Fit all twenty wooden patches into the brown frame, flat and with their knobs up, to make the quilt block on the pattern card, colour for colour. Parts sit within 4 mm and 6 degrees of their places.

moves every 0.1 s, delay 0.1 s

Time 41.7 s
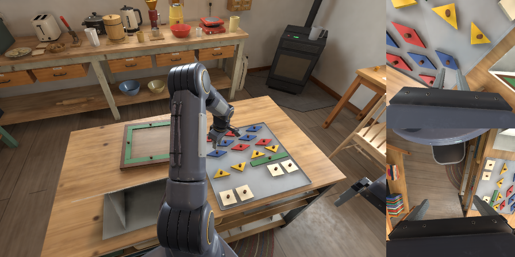C546 R593602278500600500452500588110e571532203 L539678392498600502431500428027e503563351 E562546

L555500492499512499500
L554500492500511499500
L554499492500511499500
L554499492500512500500
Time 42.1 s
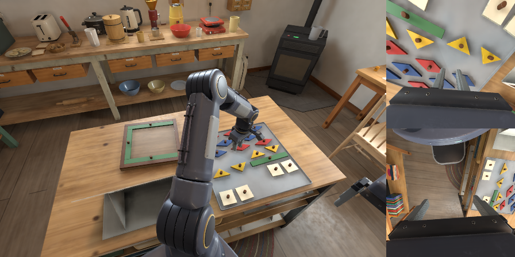C546 R593602278500600500452500588110e571532203 L563678389499600501419500441027e516568353 E562546

L556499492500513500500
L555501493500512499500
L555504493500512499500e534527501
L549508493500511499500
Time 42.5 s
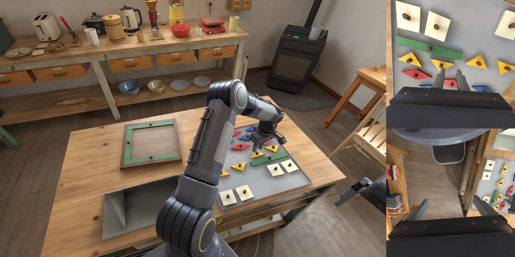C546 R593602278500600500452500588110e571532203 L591679386499600500409499459027e531578353 E562546

L541513494500509499500
L528516496500508500500
L515518497500506500500
L506514499500503499500
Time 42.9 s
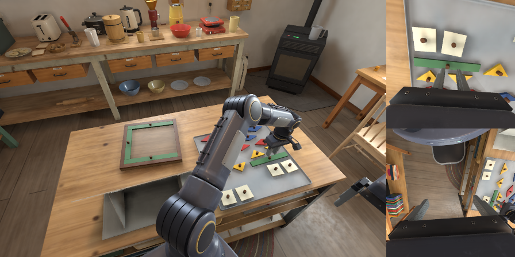C546 R593602278500600500452500588110e571532203 L601685385499600500405499468027e541588353 E562546

hold
hold
hold
L500507501
